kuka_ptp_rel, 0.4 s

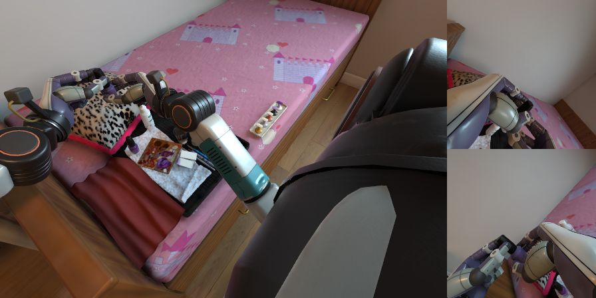R joints 5 6 10 122 27 -42 68, 571 -216 289, 70 69 -17, 70 -72 -3, 26, tips 16 31 121, 23 72 123, 6 72 123, -8 29 64, -17 31 56. L joints 87 18 -105 93 147 27 22, 579 -209 330, -1 -99 -14, -100 1 1, 14, tips 16 -32 122, 25 -60 122, 7 -61 122, -8 -29 64, -17 -31 56. Torso joints 298. Camera 116 -58 615, 36 -47 -81, -79 -61 0

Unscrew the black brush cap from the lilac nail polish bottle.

R: PTP_REL {A1 0.06, A2 -0.11, A3 0.06, A4 0.17, A5 -0.17, A6 -0.18, A7 0.08}
R: GRIP(33.3)
R: SET_thumb({thumb_x -0.2, thumb_y -7.2, thumb_z 1.2})
R: SET_index({index_x 0.1, index_y 6.5, index_z 0.2})
R: SET_middle({middle_x 0.1, middle_y 6.8, middle_z 0.3})
R: SET_ring({ring_x 0.1, ring_y 0.0, ring_z 2.2})
R: SET_little({little_x -0.3, little_y -0.5, little_z 1.7})
L: PTP_REL {A1 0.03, A2 -0.12, A3 0.03, A4 -0.10, A5 0.01, A6 -0.08, A7 -0.01}
L: GRIP(0.1)
